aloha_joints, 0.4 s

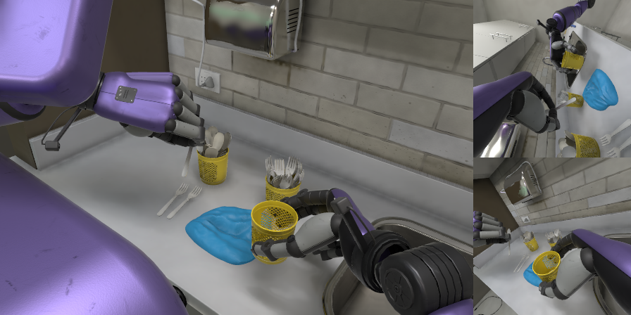R joints 28 35 -27 135 56 -65 67, 576 -41 993, -16 81 -57, 98 19 -1, 80, tips 27 28 217, 41 133 219, 11 134 219, -18 75 98, -39 73 89. L joints 39 66 -27 142 62 -46 -21, 639 241 1071, 71 -13 -70, -13 94 -31, 0, tips 30 -71 195, 32 -96 197, 11 -77 118, -18 -72 105, -38 -71 95. Torso joints 414. Camera 53 -335 1537, 68 51 -53, 61 -79 2
[0.672, 1.143, -0.472, 2.484, 1.081, -0.809, -0.375, 0.00, 0.030, -0.071, 0.195, 0.032, -0.096, 0.197, 0.011, -0.077, 0.118, -0.018, -0.072, 0.105, -0.038, -0.071, 0.095, 0.493, 0.618, -0.479, 2.353, 0.977, -1.127, 1.172, 0.48, 0.027, 0.028, 0.217, 0.041, 0.133, 0.219, 0.011, 0.134, 0.219, -0.018, 0.075, 0.098, -0.039, 0.073, 0.089, 0.414]

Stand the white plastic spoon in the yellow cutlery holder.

[0.805, 1.005, -0.594, 2.460, 1.170, -0.779, -0.672, 0.00, 0.030, -0.073, 0.194, 0.032, -0.094, 0.196, 0.011, -0.077, 0.118, -0.018, -0.073, 0.105, -0.037, -0.071, 0.095, 0.521, 0.593, -0.493, 2.348, 0.947, -1.150, 1.199, 0.39, 0.026, 0.037, 0.217, 0.041, 0.129, 0.219, 0.011, 0.129, 0.218, -0.018, 0.076, 0.097, -0.038, 0.073, 0.089, 0.414]
